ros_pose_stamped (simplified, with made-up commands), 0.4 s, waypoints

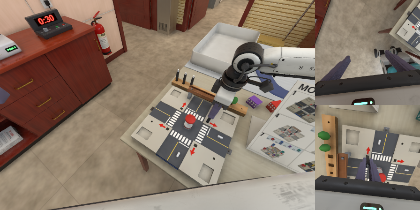R 407 -273 895, 0 1 -100, -75 66 1, 11. L 340 334 1163, 0 0 -100, 0 -100 0, 128. Base. Camera 144 -9 1346, 60 -8 -80, -13 -99 0
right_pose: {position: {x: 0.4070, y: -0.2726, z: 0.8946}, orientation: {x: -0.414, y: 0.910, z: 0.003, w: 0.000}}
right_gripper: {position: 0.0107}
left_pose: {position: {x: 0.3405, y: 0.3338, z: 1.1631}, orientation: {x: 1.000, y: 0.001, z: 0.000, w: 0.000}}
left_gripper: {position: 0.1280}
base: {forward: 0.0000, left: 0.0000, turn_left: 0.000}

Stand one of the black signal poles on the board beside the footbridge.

right_pose: {position: {x: 0.4077, y: -0.2737, z: 0.8850}, orientation: {x: -0.414, y: 0.910, z: 0.003, w: 0.000}}
right_gripper: {position: 0.0001}
base: {forward: -0.0001, left: 0.0000, turn_left: 0.000}
